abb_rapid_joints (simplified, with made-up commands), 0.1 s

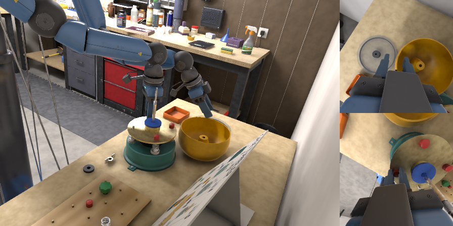R joints -48 44 37 0 -81 0, 472 223 127, 0 0 -100, 74 -67 0, 17. L joints 17 15 78 -7 -58 2, 624 407 128, 52 26 -81, 33 -94 -9, 40. Torso joints 845. Camera 904 -464 572, -40 79 -47, 85 51 12
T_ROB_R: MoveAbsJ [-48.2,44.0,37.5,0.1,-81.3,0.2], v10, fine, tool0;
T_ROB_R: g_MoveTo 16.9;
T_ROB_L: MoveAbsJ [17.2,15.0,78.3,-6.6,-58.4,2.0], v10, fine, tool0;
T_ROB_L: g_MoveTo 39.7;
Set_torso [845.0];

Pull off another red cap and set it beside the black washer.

T_ROB_R: MoveAbsJ [-48.2,43.6,38.9,0.0,-82.3,0.3], v60, fine, tool0;
T_ROB_R: g_MoveTo 0.0;
